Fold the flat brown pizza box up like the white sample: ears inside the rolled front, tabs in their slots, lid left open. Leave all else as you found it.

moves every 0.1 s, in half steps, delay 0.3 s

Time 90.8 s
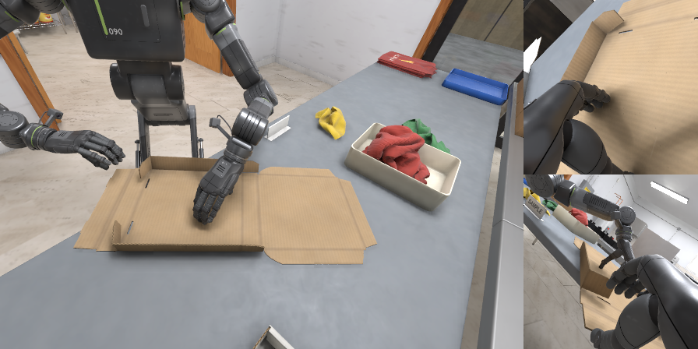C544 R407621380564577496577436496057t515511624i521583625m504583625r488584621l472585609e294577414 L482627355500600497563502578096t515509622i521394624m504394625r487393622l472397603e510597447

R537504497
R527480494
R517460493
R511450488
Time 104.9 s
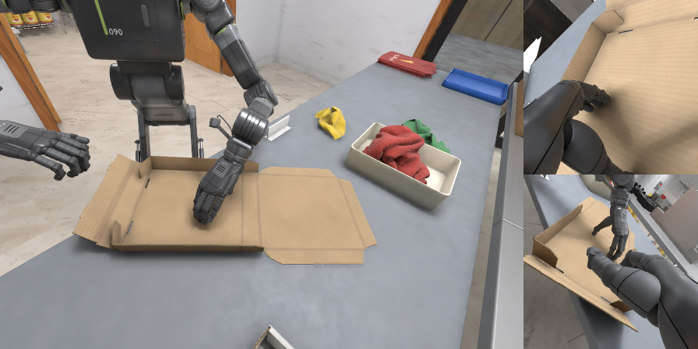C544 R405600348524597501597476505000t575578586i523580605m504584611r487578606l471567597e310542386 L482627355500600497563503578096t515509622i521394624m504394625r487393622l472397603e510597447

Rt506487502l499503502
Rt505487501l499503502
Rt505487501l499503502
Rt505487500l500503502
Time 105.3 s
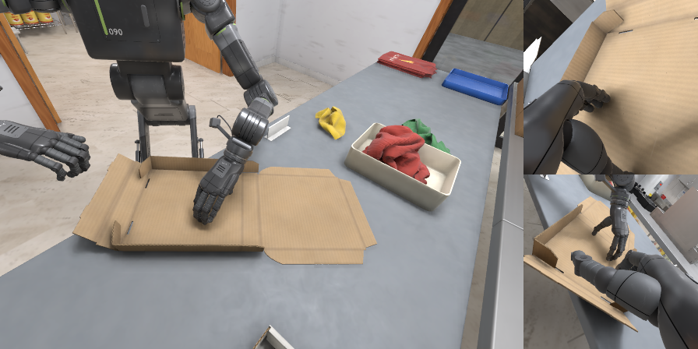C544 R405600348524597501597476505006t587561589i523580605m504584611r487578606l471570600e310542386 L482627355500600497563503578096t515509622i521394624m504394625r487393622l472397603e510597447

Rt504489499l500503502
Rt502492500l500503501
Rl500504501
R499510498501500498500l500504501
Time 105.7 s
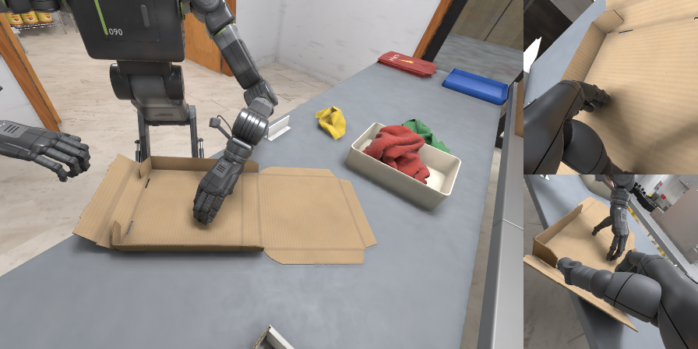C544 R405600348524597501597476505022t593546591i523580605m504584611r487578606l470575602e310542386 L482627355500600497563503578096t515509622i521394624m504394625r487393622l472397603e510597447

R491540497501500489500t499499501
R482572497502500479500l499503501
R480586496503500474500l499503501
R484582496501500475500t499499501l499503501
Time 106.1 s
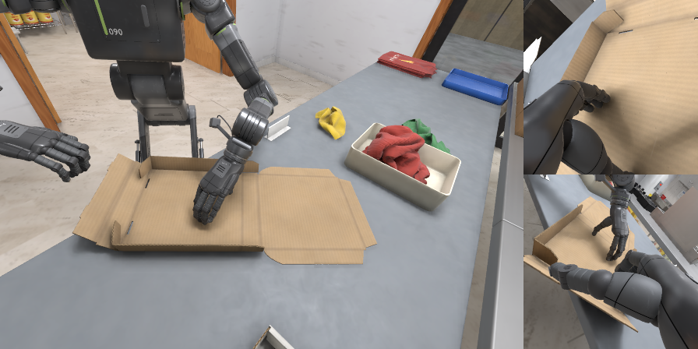C544 R405601348525597501597475505030t595538591i523580605m504584611r487578606l470579604e309542386 L482627355500600497563503578096t515509622i521394624m504394625r487393622l472397603e510597447

R497564497l500504501
R510548497500500494500l500504500
R518526497t499500501l500504500
R516516499l499504500
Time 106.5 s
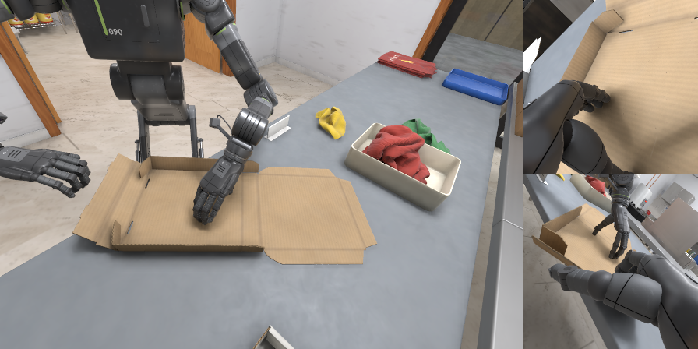C544 R402615348539592502592460505030t594537592i523580605m504584611r487578606l469583605e307557391 L482627355500600497563502578096t515509622i521394624m504394625r487393622l472397603e510597447

R514508498t499500501
R514504498501500502500t499500501l500503500
R520496498500500508500t499499501l500504500
R527488498501500516500t499499501
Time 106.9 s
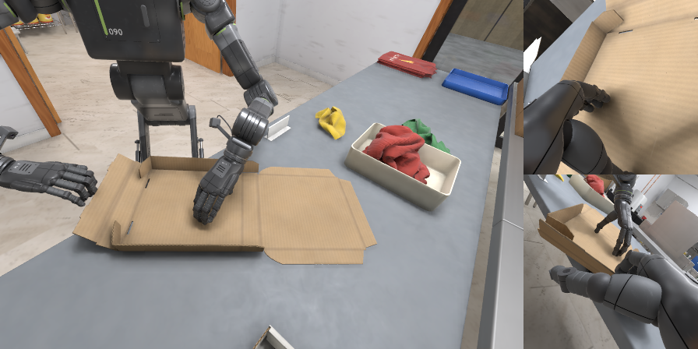C544 R404622348542591502590458505031t593537593i523580605m504584611r487578606l469589606e309563391 L482627355500600497563502578096t515509622i521394624m504394625r487393622l472397603e510597447

R529482499502498520500t499499501l499506499
R532484501502498520500l497508498
R532486501503498522500t499500501l496510497
R532488501503498524500t499500501l494509496
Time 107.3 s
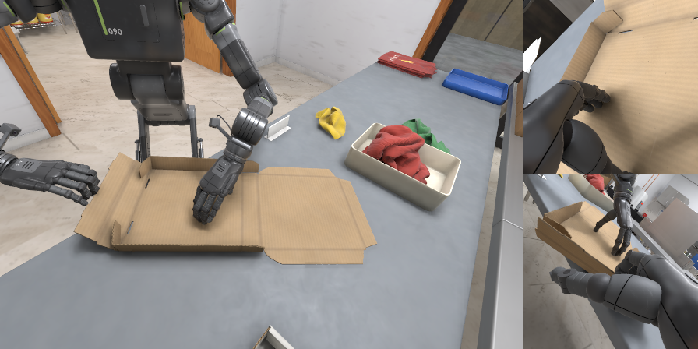C544 R405620348539592501592461504031t591536594i523580605m505584611r487578606l470590606e310560390 L482627355500600497563502578096t515509622i521394624m503394625r487393622l472397603e510597447

R530488501503498524500t499500501l495508496
R530488501501498525500t499500501l499504498 Lm500499501
R532490501501498525500t499499501l502500501
R534490500502498527500t499499501l503498502
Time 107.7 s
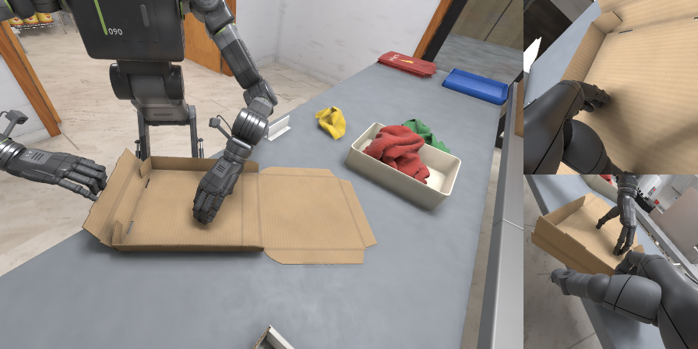C544 R410615348528596500596472505031t590536595i523580605m504582610r487578606l466600603e314551385 L482627355500600497563502578096t515509622i521394624m504394625r487393622l472397603e510597447

R532492501502500527500t499499501l502500501
R532494501501500529500t499499501l501503499
R529502499501500531500t499500502l500504498
R525508501499500532500t499500502
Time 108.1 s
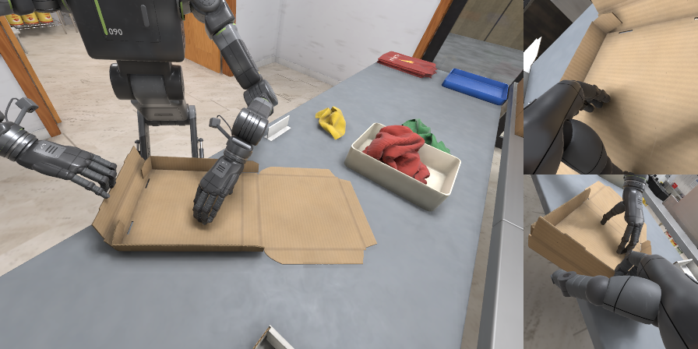C544 R415611348515599501599485505031t589535596i523580605m504582610r487578606l466603602e322542380 L482627355500600497563502578096t515509622i521394624m504393625r487393622l472397603e510597447

R519518500501500531500 Lm500499501
R513524500502500527500t499500501
R504526499501498518500
hold
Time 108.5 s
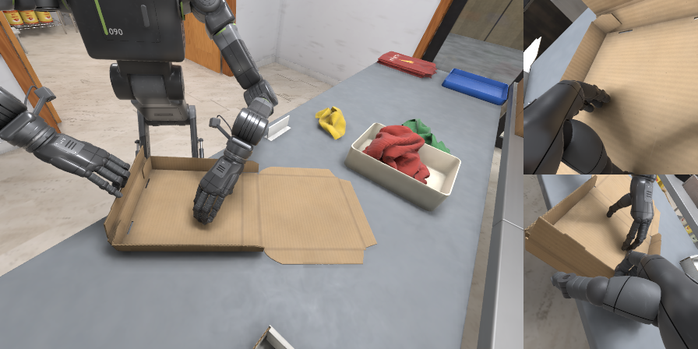C544 R420609348498600499600502505032t588534598i523580605m504583609r487578606l467606601e333532377 L482627355500600497563502578096t515509622i521394624m504393625r487393622l472397603e510597447

Rt499499501
R496514499502500508500
hold
Rt499500501
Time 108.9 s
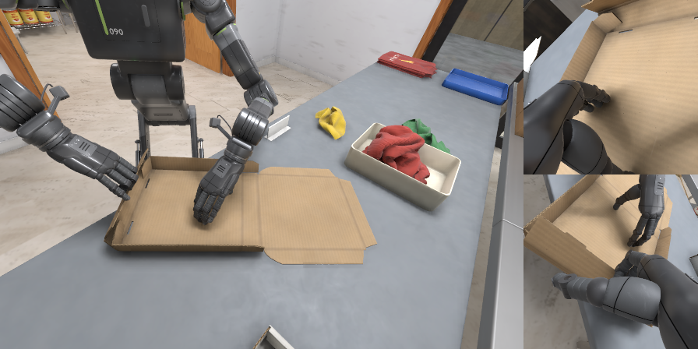C544 R422610348489599499599511505033t587534599i523580605m504584609r487578606l467607600e339529376 L482627355500600497563502578096t515509622i521394624m504393625r487393622l472397603e510597447

Rt499500501
hold
Rt499499501
Lm499500502
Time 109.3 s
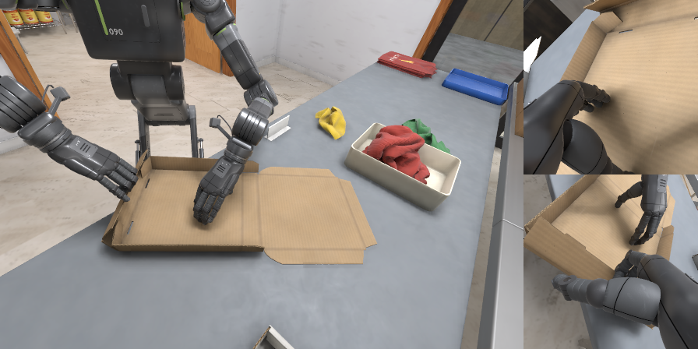C544 R421611348488599499599512505034t585534601i523580605m504584610r487578606l467607600e340529376 L482627355500600497563502578096t515509622i521394624m504393625r487393622l472397603e510597447

R506508498502500508500
R516502499502500512500t499500501
R525498501501500516500
R529496499500500519500t499500501
R531500499499500517500t499500501
R529508499500500513500 Lm499500501
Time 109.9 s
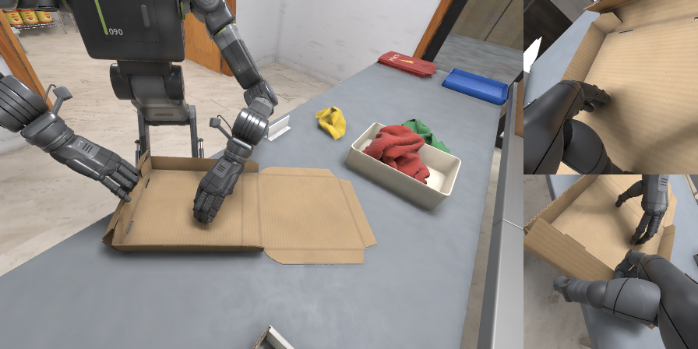C544 R422610349485599499599515505034t584533602i523580605m504583610r487578606l467607600e342528375 L482627355500600497563503578096t515509622i521394624m504393626r487393622l472397603e510597447

R525516499t499500501
R520524498
R512530498502500499500
R504534499501500498500t499499500
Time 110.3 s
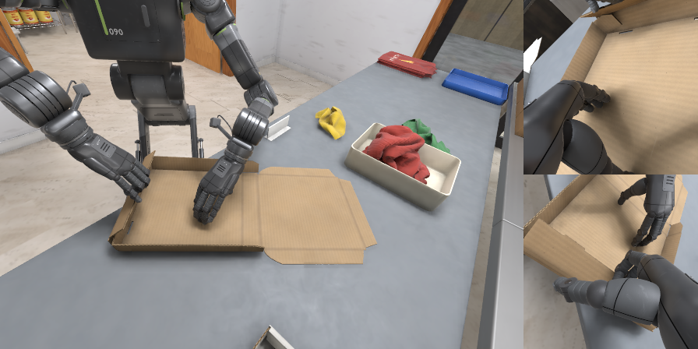C544 R428610349476597499597524504034t583533603i523580605m504582610r487578606l467607600e352526375 L482627355500600497563503578096t515509622i521394624m504393626r487393622l472397603e510597447

R497536497501500496500
R495538497t499499501
R493538498502498499500t499500501 Lm499500500
R495536497t499500501
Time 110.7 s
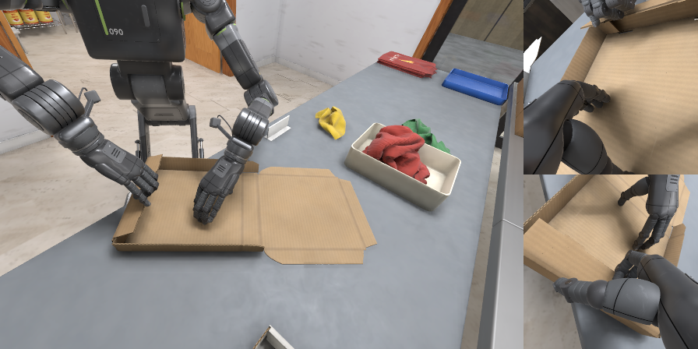C544 R431613349477597499597523504035t583533604i523580605m504584610r487578606l467607600e355529375 L482627355500600497563503578096t515509622i521394624m504393626r487393622l472397603e510597447

R496536499t499500501
R499534498t499500501
R498536499
R496538499502500508500t499500501 Lm500501502
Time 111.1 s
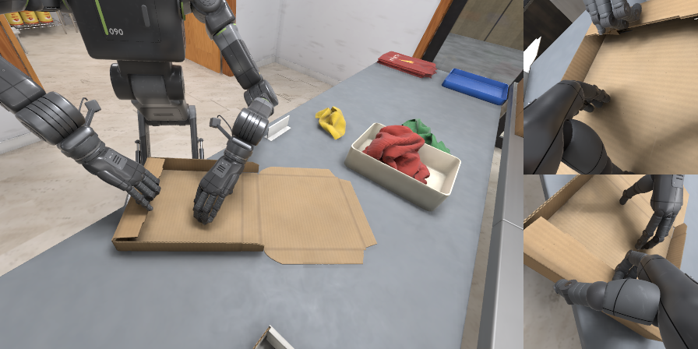C544 R431618349481598499598519505035t581532604i523580605m504584609r487578606l467607600e354533374 L482627355500600497563502578096t515509622i521394624m504393625r487393622l472397603e510597447

R489540499
R483544499
R477548499503500510500t499499500m500505506
R468550499
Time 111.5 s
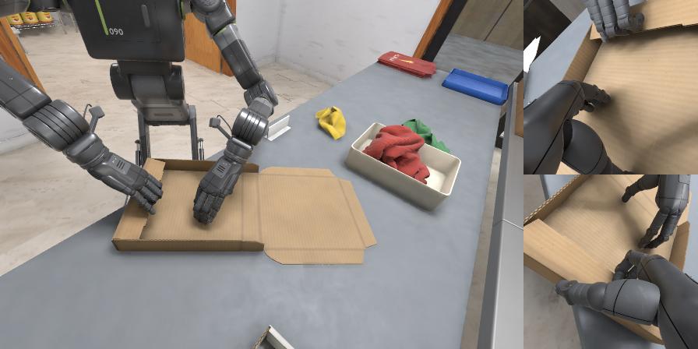C544 R433621349481598498598519505033t580532605i523580605m505580606r487577605l467607600e356535374 L482627355500600497563502578096t515509622i521394624m504393624r487393622l472397603e510597446

R461550497t499499500 Lm500502501
R455550497t499500501
R455550497t499500501 Lm500503501
R458548498t499500501 Lm499504502
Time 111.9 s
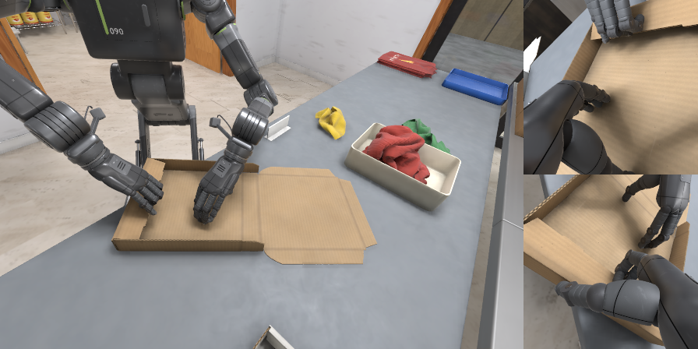C544 R433622349483598497598517505033t579531606i523580603m505579604r487577604l467607600e355536374 L482627355500600497563502578096t515508622i521394624m504392625r487393622l472397603e510597446

R480524498t498499501m500500503
Rt493498505m500499501
Rt488497507l500499500
Rt486497508
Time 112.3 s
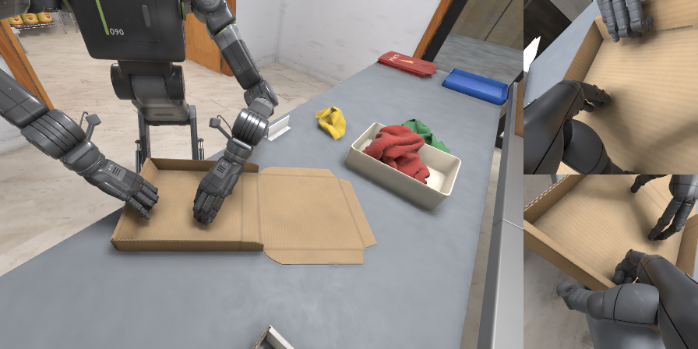C544 R429626349481598498598519506037t578531607i523582604m505585610r487581605l466607601e353538374 L482627354500600498563502578096t516509622i521394624m505393625r487393622l472397603e510597446

R482516497502502506500t486498507l500499501
Rt485499506l501497502
Rt485499505l501498502
Rt485499505l500501500 Lm498504502
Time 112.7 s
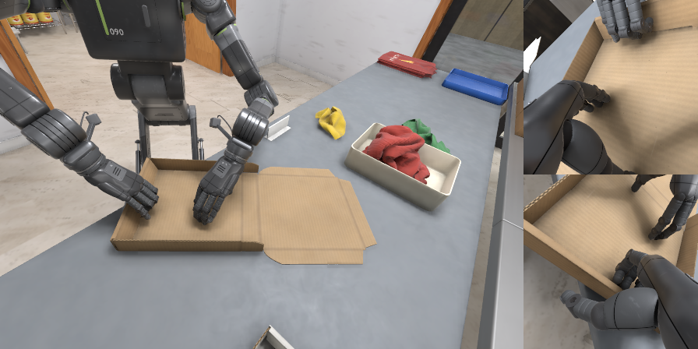C544 R429626349480598498598520506041t566528614i523582605m504586611r487582605l467606601e353537374 L482627355500600497563502578096t516509622i521394624m505393625r487393622l472397603e510597446

Rt485500504
Rt484500503l500502498
Rt484501502l500501499
Rt484501501
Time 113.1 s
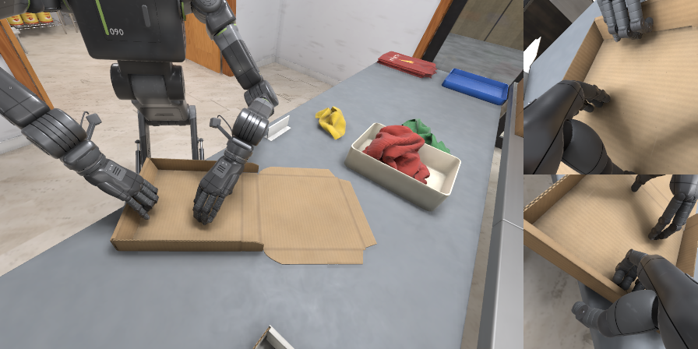C544 R429626349480598498598520505043t548527621i523582605m504586611r487582605l467605602e353537374 L482627355500600497563502578096t516509622i521394624m504393625r487393622l472397603e510597446

Rt484502500
Rt487502500
hold
Rt497500500
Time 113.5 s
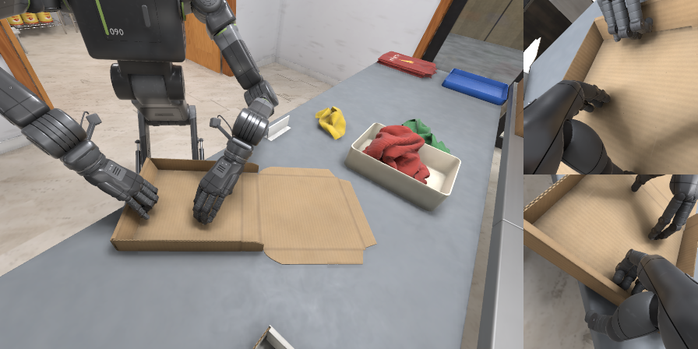C544 R428626349480598498598520505042t528527625i523582605m504586611r487582605l468604603e353537374 L482627355500600497563502578096t516509622i521394624m504393625r487393622l472397603e510597446

hold
Rt500508500
Rt504527492
Rt505532487 Lm498505501
Rt506530484
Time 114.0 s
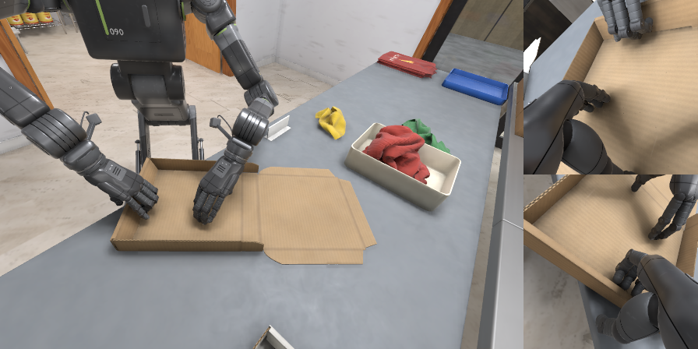C544 R428626349480598498598520505041t515529625i523582605m504586611r487582605l468604603e353537374 L482627355500600497563502578096t516509622i521394624m504393625r487393622l472397603e510597446

Rt505522484
Rt505525480 Lm498505502
Rt505525478
Rm500496500
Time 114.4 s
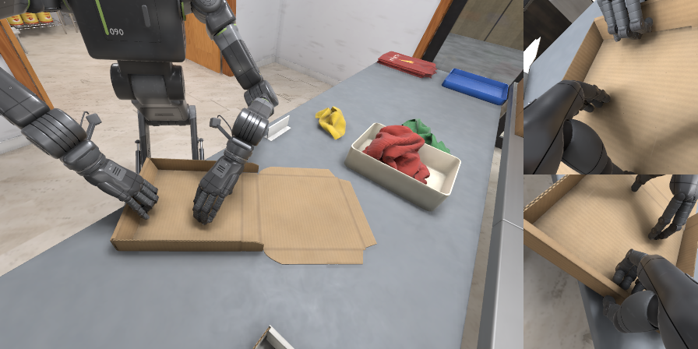C544 R428626349480598498598520505016t519554617i523583605m505587611r487582605l468604603e353537374 L482627355500600497563502578096t516509622i521394624m504393625r487393622l472397603e510597446

Rr500494500
Rt504523480
Rm500494501 Lm499505502
hold
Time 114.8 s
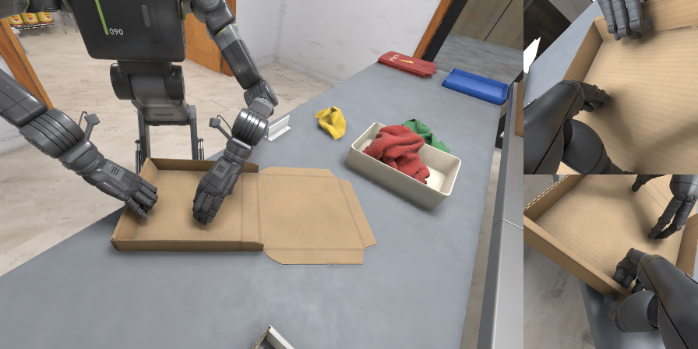C544 R428626349480598498598520506015t519557615i523585604m505589610r487584605l468604603e353537374 L482627355500600497563502577096t515509622i521394624m503393625r487393622l472397603e510597446

Lm499505503
hold
hold
Lm500505502
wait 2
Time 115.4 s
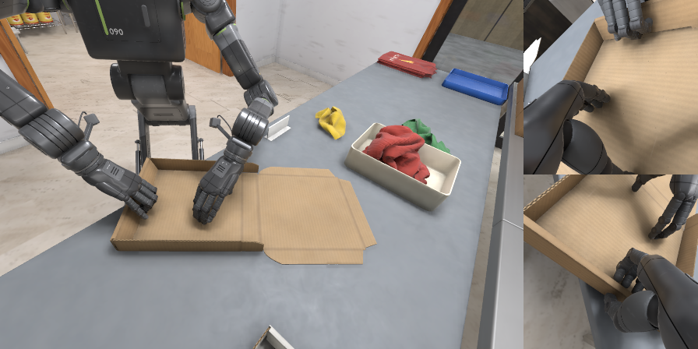C544 R428626349480598498598520506015t519557615i523585604m505589610r487584605l468604602e352537374 L482627355500600497563503577096t515509622i521394624m504394626r487393622l472397603e510597447

R491516499 L500532506508496500500t501487503i500509501m500506500r500504500l500504502
R495516497 L499524502t500482503i500515502m500511500r500510500l501508504
R498516499 L498518501506494498500t500481502i500515501m500512500r500512500l501510505
R499516498 L498510499t500482502i500513500m500514501r500512500l500511504
L498498501i500511500m500514501r500512500l500509502
R498516499 L499484502502500501500t501489500i500506500m500513500r500510500l500503501
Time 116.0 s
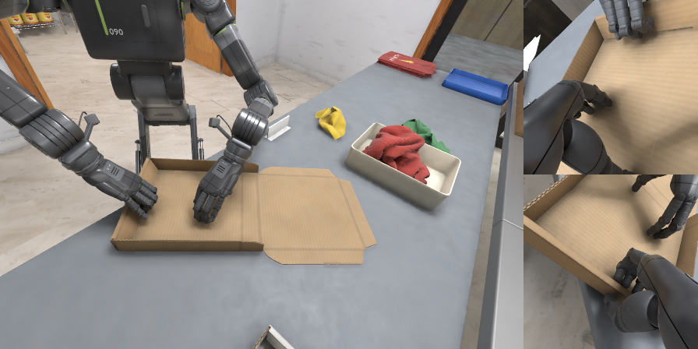C544 R428626349480598498598520506015t519557615i523585604m505588610r487584604l467604602e353537374 L482627355500600499562501578093t515507623i521404625m504394624r487401622l473404606e510597446

L496454514497512505500t501498500i500503500m500512500r500505500l500502500
L490430528492526509500t500499500m500505500r500503500
L475440541490536509500t500501500m499500500
Rl503504498 L462466547494540508500t500486499i500507500m500502500
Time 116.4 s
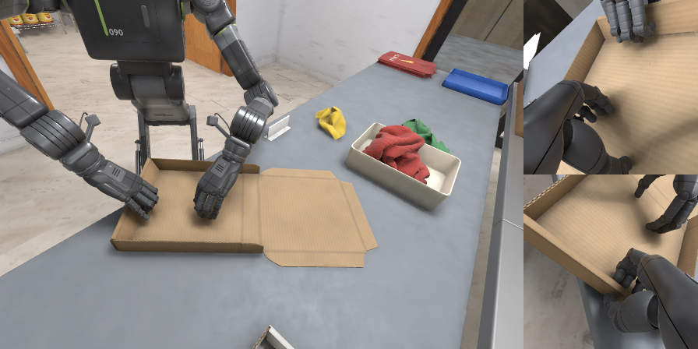C544 R428626348480598498598520506015t520557615i523585605m505589611r487583605l467605602e353537374 L481625355499600500561501579062t515491624i521416625m504411625r487415622l473412609e510597446

L453484552496540507500t500498500i500501500
Rt502523480 L451488553496540507500t500492500i500503500m500504500
L449490551496540507500t500505500i500497500m500501500
Rt501523480 L444490549496540507500t500504500
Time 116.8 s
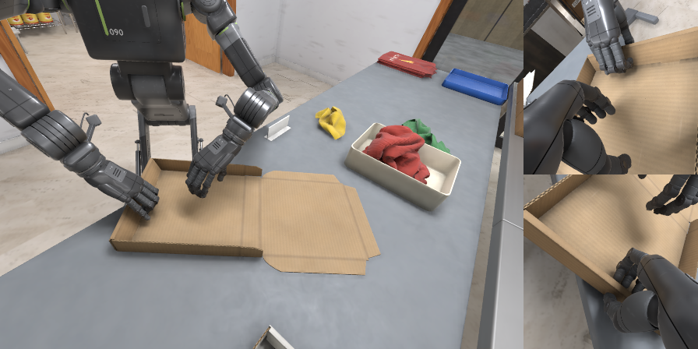C544 R429626348480598498598520506016t520557615i523586605m504589611r486583605l469607601e353537374 L476615363493600495578508562053t515485624i521420625m504415625r487416622l473414609e514595448

L429492541498538507500
L414494533499534504500
L397496519501530502500
L388500509500528500500
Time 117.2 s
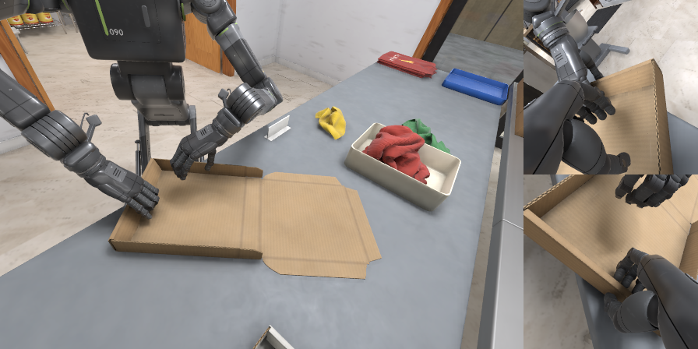C544 R429626348480598498598520505016t520557615i523586605m504589611r486583605l470608600e353537374 L465613373487599494592514537055t515488624i521418625m504417625r487416622l473414609e514596450

L384500502500526500500
L390500502500524500500
L430500503501516502500
L469500501
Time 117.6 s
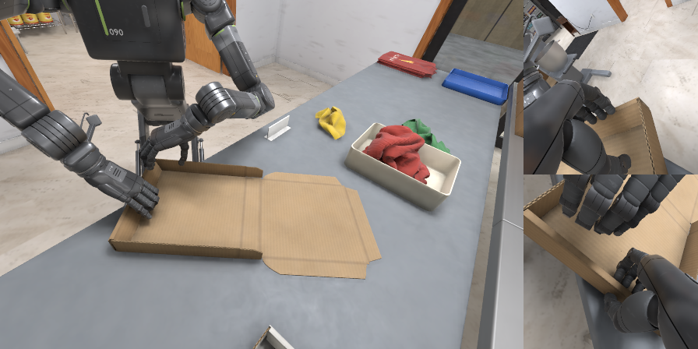C544 R429626349480598498598520505016t520557615i523586605m504589611r486583605l470608600e353537374 L444613376485599497597515517057t515489624i521418625m504417625r487416622l473414609e507598444

L496500501500500500500
hold
hold
L508528506500506500500
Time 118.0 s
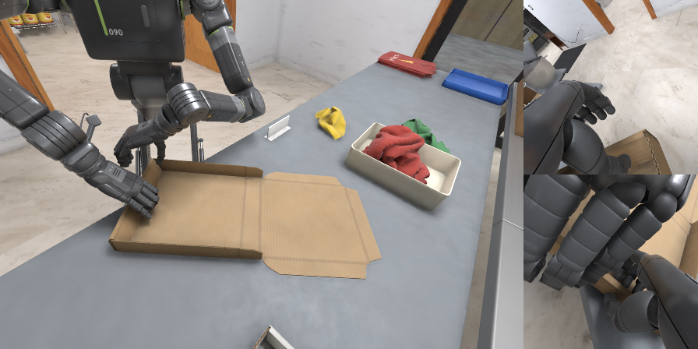C544 R429626349480598498598520506016t520558615i523587605m504589611r486583605l470608600e354537374 L432613376484599499598516508057t515489624i521418625m504417625r487416622l473414609e499599436

L514556512500512500500
L512564513
L504546507500506500500e493514519
L501526502500502500500
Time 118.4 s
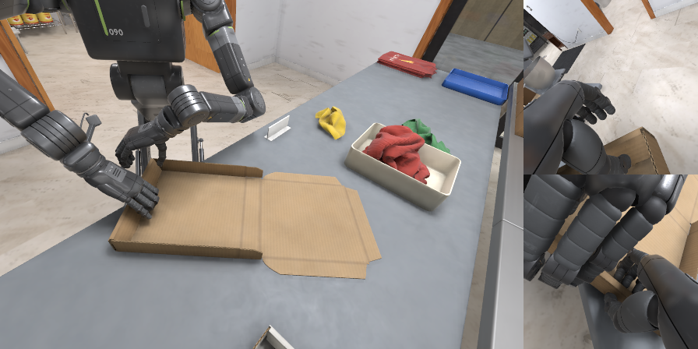C544 R429626349480598498598520505016t520558615i523587605m504589611r486583605l470608600e353537374 L433616377485599499599515506057t515489624i521418625m504417625r487416622l473414609e499599437

hold
hold
hold
hold
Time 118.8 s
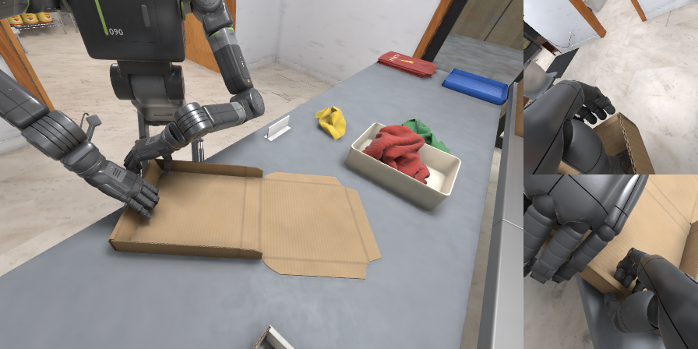C544 R429626349480598498598520505016t520558615i523587605m504589611r486583605l470608600e353537374 L434624378484599500599516502057t515489624i521418625m504417625r487416622l473414609e498602441

hold
hold
L499500498
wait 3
L496498499t500495500i500505500m500505500r500505500l500504500
hold
Lt500495500i500505500m500505500r500505500l500504500
L498500501t500496500i500505500m500505500r500505500l500504500
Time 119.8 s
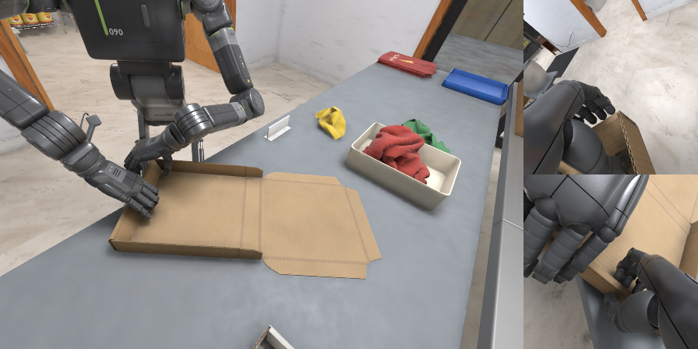C544 R429626349480598498598520505016t520558615i523587605m504589611r486583605l470608600e353537374 L435625378484599500599516502057t515489624i521418625m504417625r487416622l473414609e498602441

Lt500496500i500505500m500505500r500505500l500504500
Lt500496500i500505500m500505500r500505500l500504500
Lt500496500i500505500m500505500r500505500l500504500
Lt500496500i500505500m500505500r500505500l500504500
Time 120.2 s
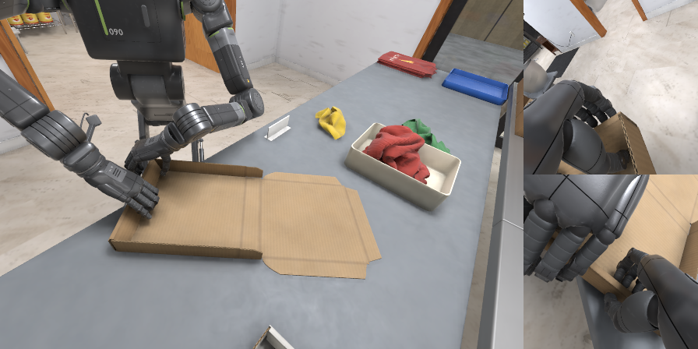C544 R429626349480598498598520505016t520558615i523587605m504589611r486583605l470608600e353537374 L434624378484599500599516502044t515483624i521425625m504424625r487423622l473420609e498602441

Lt500496500i500505500m500505500r500505500l500504500
Lt500496500i500505500m500505500r500505500l500504500
Lt500496500i500505500m500505500r500505500l500505500
Lt500501500i500505500m500505500r500505500l500505500
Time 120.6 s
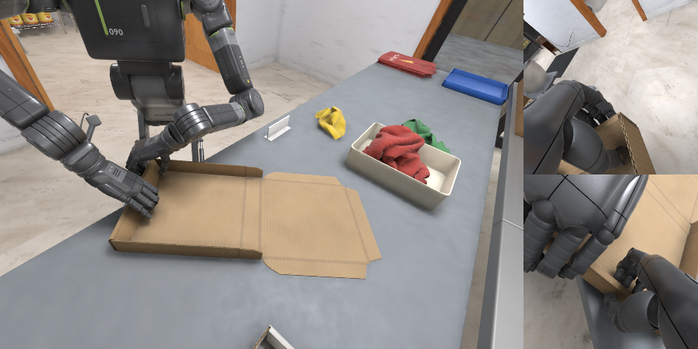C544 R429626349480598498598520505016t520558615i523587605m504589611r486583605l470608600e353537374 L434625378484599500599516502033t515479624i521431625m504430625r487430622l473425609e498602441

Li500505500m500505500r500505500l500505500
Li500505500m500505500r500506500l500505500
Li500505500m500505500r500506500l500505500
Li500505500m500505500r500506500l500506500
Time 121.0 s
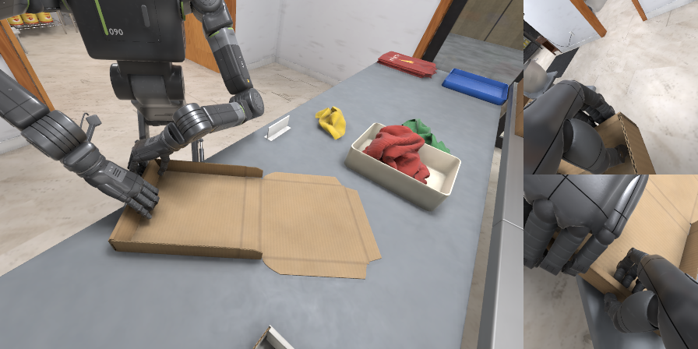C544 R429626349480598498598520505016t520558615i523587605m504589611r486583605l470608600e353537374 L434625378484599500599516502026t515478625i521437625m504436625r487436622l472431609e498602441

Li500505500m500505500r500506500l500506500
Li500505500m500505500r500500499l500506500
Lt500496500i500501500m500501500r500502499l500507500
Lt501483497i500506497m500503498r501504499l501502500
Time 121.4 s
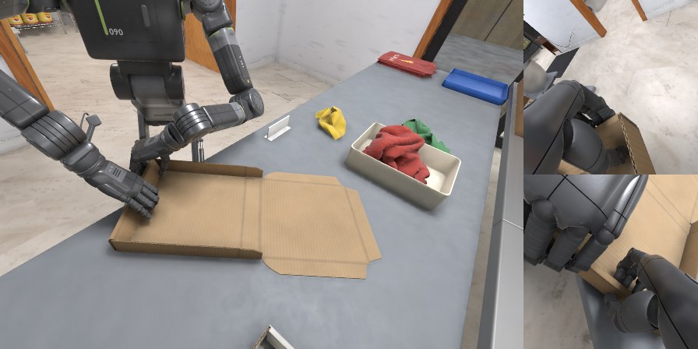C544 R429626349480598498598520505016t520558615i523587605m504589611r486583605l470608600e353537374 L434624378484599500599516502021t515479624i521443626m504442626r487442622l472438609e498602441

Lt503470491i499513494m500506496r501504499l501503499
Lt504462486i499517492m501509495r501505498l502505499
Lt504464486i499517492r501506497l501505499
Lt504464486i499520491m501511495
Lt503466487m500511495l501505498
